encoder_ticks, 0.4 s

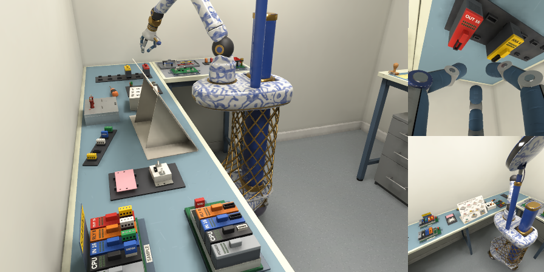R joints 40 25 -20 101 21 25 -72, 392 -484 181, 29 -42 -86, 95 7 29, 29, tips 0 -22 147, 20 11 147, -20 11 147. Torso joints 581. Base. Camera 643 1514 578, -27 -85 -45, -95 30 0
2502,2338,1819,3196,2286,2333,1223,29,0,-22,147,20,11,147,-20,11,147,581,0,0,2048

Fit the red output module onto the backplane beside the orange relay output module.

2500,2338,1818,3197,2285,2332,1225,29,0,-22,147,20,11,147,-19,11,147,581,-1,-25,2049
